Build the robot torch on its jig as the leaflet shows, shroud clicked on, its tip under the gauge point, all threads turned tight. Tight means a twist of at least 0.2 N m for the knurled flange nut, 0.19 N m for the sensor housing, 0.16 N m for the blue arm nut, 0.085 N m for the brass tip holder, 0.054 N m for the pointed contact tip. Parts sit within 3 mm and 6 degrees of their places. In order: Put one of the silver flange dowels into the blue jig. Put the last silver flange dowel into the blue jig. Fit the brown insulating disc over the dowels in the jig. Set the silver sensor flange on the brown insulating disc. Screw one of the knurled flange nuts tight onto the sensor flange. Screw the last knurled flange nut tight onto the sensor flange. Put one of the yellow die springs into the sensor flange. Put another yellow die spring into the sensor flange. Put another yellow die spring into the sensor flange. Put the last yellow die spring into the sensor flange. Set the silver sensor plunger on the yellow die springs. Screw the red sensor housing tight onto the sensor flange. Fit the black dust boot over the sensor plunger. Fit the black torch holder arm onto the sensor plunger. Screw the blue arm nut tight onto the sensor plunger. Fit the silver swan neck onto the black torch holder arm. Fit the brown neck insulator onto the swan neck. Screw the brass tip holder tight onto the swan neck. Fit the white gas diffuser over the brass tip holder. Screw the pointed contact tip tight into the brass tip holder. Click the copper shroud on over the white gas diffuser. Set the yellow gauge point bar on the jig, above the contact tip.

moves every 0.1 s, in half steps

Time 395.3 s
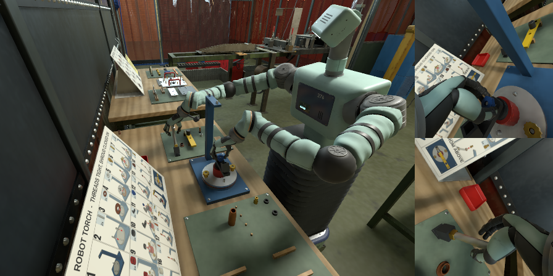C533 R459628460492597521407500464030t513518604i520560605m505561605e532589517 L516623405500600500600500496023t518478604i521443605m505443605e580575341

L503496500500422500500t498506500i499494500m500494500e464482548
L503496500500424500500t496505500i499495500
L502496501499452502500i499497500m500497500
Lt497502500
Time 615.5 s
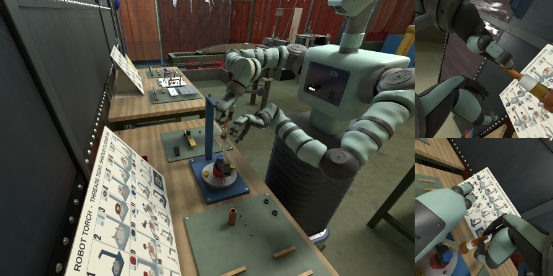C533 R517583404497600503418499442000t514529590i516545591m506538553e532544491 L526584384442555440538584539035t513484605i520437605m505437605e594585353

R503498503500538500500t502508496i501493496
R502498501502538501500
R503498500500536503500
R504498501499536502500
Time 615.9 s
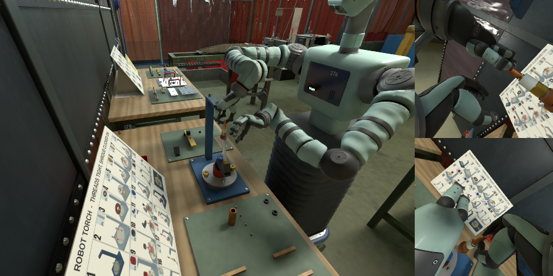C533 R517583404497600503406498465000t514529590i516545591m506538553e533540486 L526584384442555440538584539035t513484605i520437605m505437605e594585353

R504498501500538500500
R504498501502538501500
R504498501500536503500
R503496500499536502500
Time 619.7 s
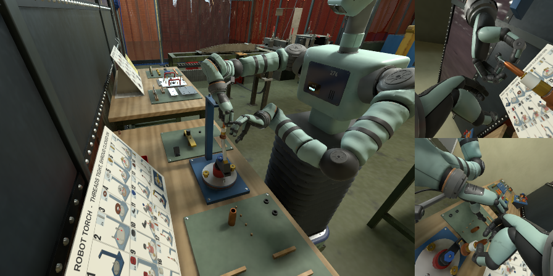C533 R518583403499600505535505407009t514524590i515555591m505537563e534554486 L526584384442555440538584539035t513484605i520437605m505437605e594585353

R503498500501394496500
R504496498501418498500
R506496499502462501500
hold
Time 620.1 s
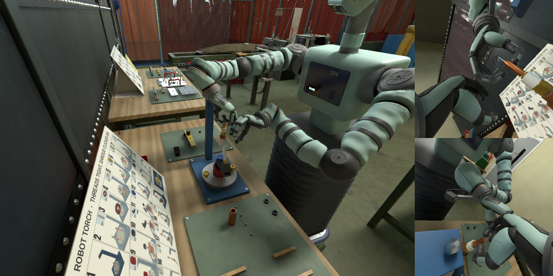C533 R518583402499600503586502450009t514524590i515555591m505536562e538548469 L526584383442555440538584539035t513484605i520437605m505437605e594585353

R503496505502498501500
hold
hold
R502498501
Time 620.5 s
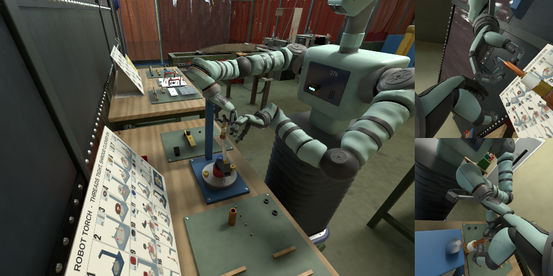C533 R518583403499600504587503451009t514524590i515555591m505536562e539548468 L526584384442555440538584539035t513484605i520437605m505437605e594585353

hold
hold
hold
R503496503499502502500t500505500i500495500
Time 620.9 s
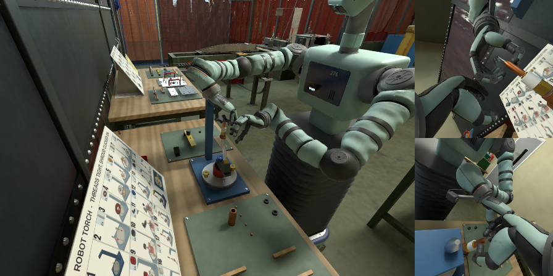C533 R518583403499600504587503451009t514524590i515555591m505536562e539548468 L526584384442555440538584539035t513484605i520437605m505437605e594585353

R503496503497504503500
R503498503499506502500
R503498503500506500500t500497500i500495500
R503496503500504500500i500495500
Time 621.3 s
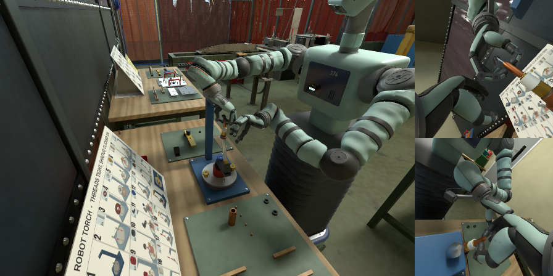C533 R518583403498600503585503447003t514527590i515550592m505536562e538549470 L526584384442555440538584539035t513484605i520437605m505437605e594585353

R503498503499508502500
R502498501499534502500i501495500
R500496500499562502500t501500500i500499500
R499496502499572502500t501504499i501497498m500500499
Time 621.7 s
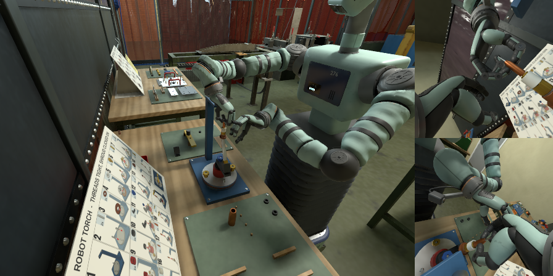C533 R517583403497600504563505423004t515524590i516545592m505536562e535552478 L526584384442555440538584539035t513484605i520437605m505437605e594585353

R499498504497574503500t501507498i501495497m500500498
R500496503497576503500t500509497i501493496m500500497
R500496500496576502500
R500496500496574502500t501508497i501493496m500500497
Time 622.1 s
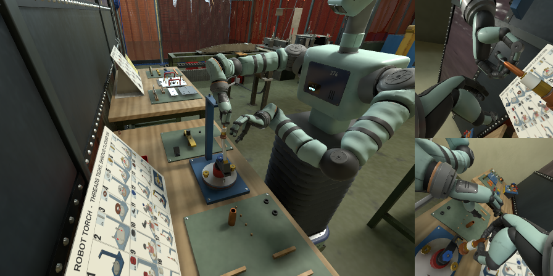C533 R517583403498600504518504402001t514527590i516544591m505536559e533554491 L526584384442555440538584539035t513484605i520437605m505437605e594585353

R500496503497574503500i502492496e497494529
R500498503497574503500t502508497m500500497
R500498503497574503500
R500498503499574502500
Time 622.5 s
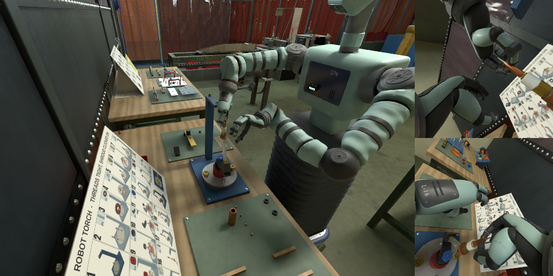C533 R516583403497600503455502411001t514527590i516544592m505536556e532550496 L526584384442555440538584539035t513484605i520437605m505437605e594585353

R500496503499574502500m500500498
R502498501497574503500
R502498501497576503500
R503498503499576502500m500501498
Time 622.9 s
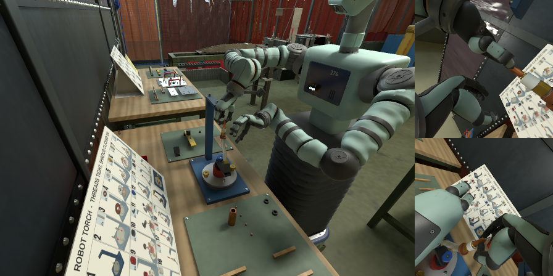C533 R516583404498600503417499444001t514527590i516544592m505536555e532544491 L526584384442555440538584539035t513484605i520437605m505437605e594585353

R503498503499574502500
R503498503500574503500
R505498504500576503500
R505498504500576503500
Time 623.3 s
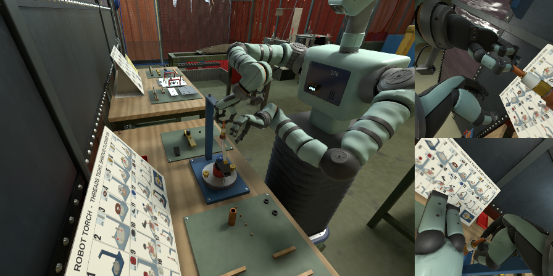C533 R516583405497600503400497505001t514527590i516544592m505537553e535535479 L526584384442555440538584539035t513484605i520437605m505437605e594585353

R506496502500570500500
R504496501500542500500
R503496503500514500500
Rt502507497i501494497
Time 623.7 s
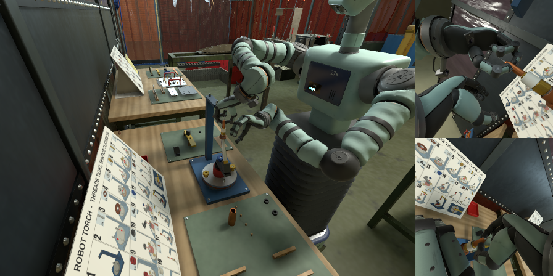C533 R516583405497600503405497530001t514527590i516544592m505537553e538530471 L526584383442555440538584539035t513484605i520437605m505437605e594585353

Rt503505498i501496498
Rt502504498i500497498
Ri501497498m500500501
R503498500
hold
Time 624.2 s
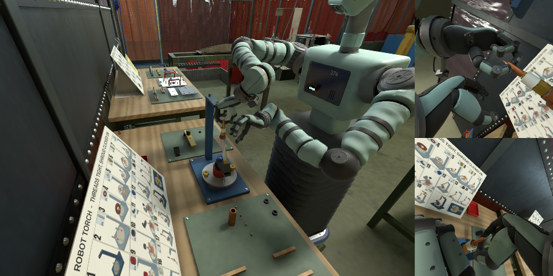C533 R516583405498600503405497530002t515527590i516545592m505537553e538530471 L526584384442555440538584539035t513484605i520437605m505437605e594585353

hold
hold
R503498500500498500500t501502499i500498499
R504498495501494498500t500500501i500499500
R505498491501492498500t500499500i500501500
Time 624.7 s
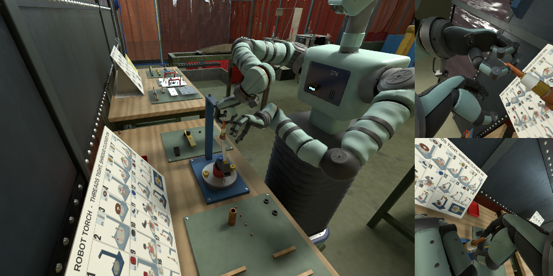C533 R516583404498600503404497529002t515526590i516545592m505537554e538530470 L526584384442555440538584539035t513484605i520437605m505437605e594585353

R503498490501484498500t500498500i500502500
R504500493501452498500t500498500i500503500
R503498497500420497500t500497500i500503500
R502496504501406496500t500496500i499508500m500500502
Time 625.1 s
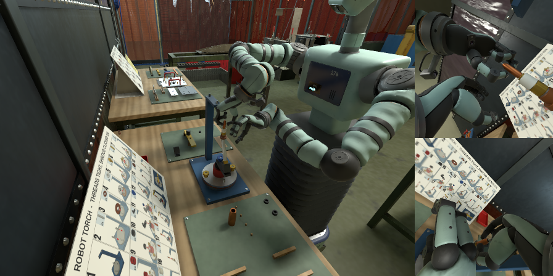C533 R517584402499600504400499502005t514524591i516547592m505537554e535536477 L526584383442555440538584539035t513484605i520437605m505437605e594585353

R501498506501402496500t500499500m500501504
R502498504498402496500t500501500m500500506
R502498501498402496500m500500506
R503496500500402497500m500499504
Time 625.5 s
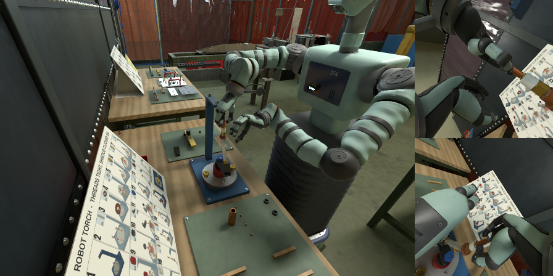C533 R517584403499600504425502434011t514523591i515555592m505538559e532547492 L526584384442555440538584539035t513484605i520437605m505437605e594585353

R503496500501402496500t500501500m500499503
R500498500501402496500e504538501
R500498500499402494500
R502498501499402494500
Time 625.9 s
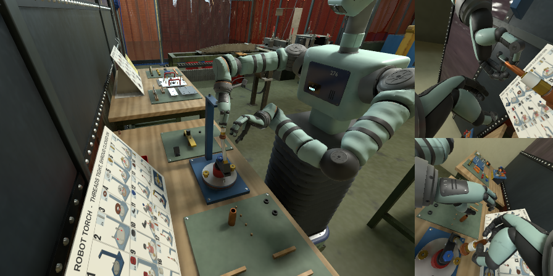C533 R517584403498600505491505401009t514524591i515555592m505536562e533554493 L526584384442555440538584539035t513484605i520437605m505437605e594585353

R503496500500410497500
R504496498498444499500
hold
hold
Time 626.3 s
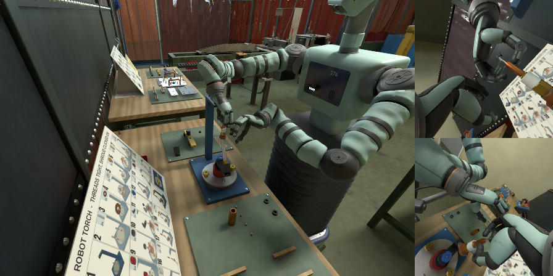C533 R517584402499600503543503410009t514524591i515555592m505536562e534554486 L526584384442555440538584539035t513484605i520437605m505437605e594585353

hold
hold
hold
hold
hold
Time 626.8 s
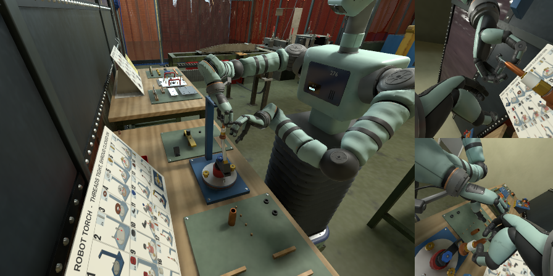C533 R517584402499600503542503410009t514524591i515555592m505536562e534554486 L526584384442555440538584539035t513484605i520437605m505437605e594585353

R502496501500502500500t500502500i500497500
R502496501502504501500t500504500i500494500
R502498501502504501500t500504500
R502498501500504500500i500494500
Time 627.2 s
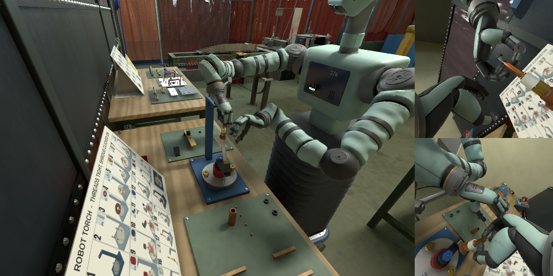C533 R517583402499600504540504409004t514526591i515550592m505536562e534554486 L526584384442555440538584539035t513484605i520437605m505437605e594585353

R502496501500504500500t500498500i501494500
R502496501500504500500t500497500i501494500
R503496500500504500500t500498499i500499499
R504498501500508500500t501505498i501497497m500500499
